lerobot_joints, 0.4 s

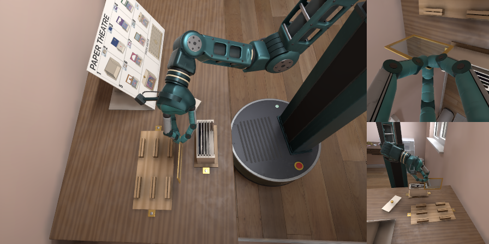R joints 0 14 103 60 -74 144, 515 176 200, 10 58 -81, -61 -61 -51, 0, tips 0 -6 151, 6 3 151, -8 5 153. Torso joints 727. Base. Camera 475 396 788, 3 -41 -91, -98 15 -10
{"j1.pos": 0.0, "j2.pos": 14.5, "j3.pos": 103.2, "j4.pos": 60.0, "j5.pos": -73.7, "j6.pos": 144.1, "grip.pos": 0, "thumb_x.pos": 0.0, "thumb_y.pos": -6.3, "thumb_z.pos": 151.1, "index_x.pos": 5.7, "index_y.pos": 3.3, "index_z.pos": 151.3, "middle_x.pos": -8.0, "middle_y.pos": 4.6, "middle_z.pos": 152.8, "t1.pos": 727.3, "forward.pos": 0.0, "left.pos": 0.0, "turn_left.pos": 0.0}

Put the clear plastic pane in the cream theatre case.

{"j1.pos": 10.3, "j2.pos": 3.3, "j3.pos": 118.2, "j4.pos": 65.5, "j5.pos": -83.8, "j6.pos": 143.5, "grip.pos": 17, "thumb_x.pos": 0.0, "thumb_y.pos": 13.0, "thumb_z.pos": 137.9, "index_x.pos": -19.5, "index_y.pos": -11.2, "index_z.pos": 130.3, "middle_x.pos": 22.3, "middle_y.pos": -13.0, "middle_z.pos": 128.4, "t1.pos": 727.4, "forward.pos": 0.0, "left.pos": 0.0, "turn_left.pos": 0.0}
